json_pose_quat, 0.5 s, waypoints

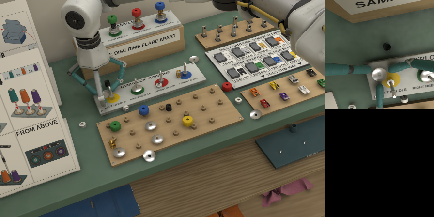R 416 -725 -16, 0 0 -100, -85 53 0, 39, tips 0 -26 168, 22 13 168, -22 13 168. Base. Camera 368 112 732, -10 -71 -70, -97 22 -9
{"arm": {"position": [0.416, -0.725, -0.016], "rotation": [0.001, 0.483, -0.876, 0.000], "gripper": 0.039, "thumb": [0.000, -0.026, 0.168], "index": [0.022, 0.013, 0.168], "middle": [-0.022, 0.013, 0.168]}, "base": [0.000, 0.000, 0.000]}

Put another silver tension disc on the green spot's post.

{"arm": {"position": [0.415, -0.726, -0.018], "gripper": 0.028, "thumb": [0.000, -0.020, 0.168], "index": [0.017, 0.011, 0.168], "middle": [-0.017, 0.010, 0.168]}}
